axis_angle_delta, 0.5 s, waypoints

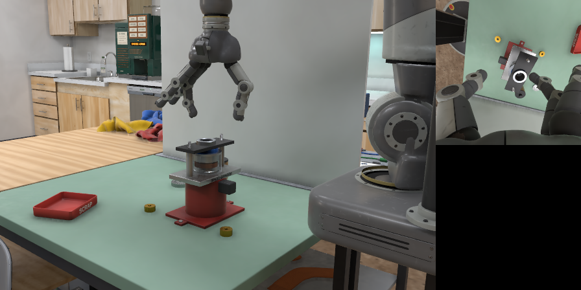R 450 78 274, 0 1 -100, 95 32 0, 89, tips 0 -57 176, 30 125 157, 0 55 178, -30 125 157. Camera -218 831 415, 64 -74 -22, -75 -66 1

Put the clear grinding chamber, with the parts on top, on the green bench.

position: 5.3 -2.8 -4.7; rotation: -0.02 0.01 -1.00 16.4; gripper: 9.1; thumb: 0.0 -0.1 0.0; index: 0.0 -0.1 0.1; middle: 0.0 0.1 0.0; ring: 0.0 0.1 -0.1
